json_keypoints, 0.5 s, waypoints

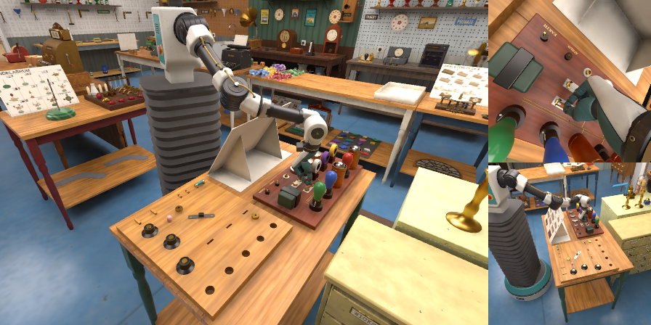R 277 -676 31, 23 -46 -86, -32 80 -51, 0, tips 15 42 124, 17 52 125, 7 43 72, -10 40 63, -21 39 57. Base. Camera -312 -1276 597, 39 76 -51, 90 -45 1
{"arm": {"points": [249.0, -620.3, 133.5, 280.1, -683.6, 35.9, 273.7, -667.7, 25.6], "thumb": [14.9, 41.8, 124.3], "index": [16.7, 51.8, 125.4], "middle": [6.6, 43.5, 71.5], "ring": [-9.9, 40.3, 63.4], "little": [-20.9, 39.0, 57.0]}, "base": [0.0, 0.0, 0.000]}

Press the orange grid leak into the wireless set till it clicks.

{"arm": {"points": [247.8, -621.1, 121.9, 278.9, -684.5, 24.4, 272.5, -668.6, 14.1], "thumb": [16.2, 47.8, 121.6], "index": [18.0, 46.3, 123.3], "middle": [6.6, 43.5, 68.4], "ring": [-9.9, 40.7, 60.4], "little": [-20.8, 40.0, 54.6]}}
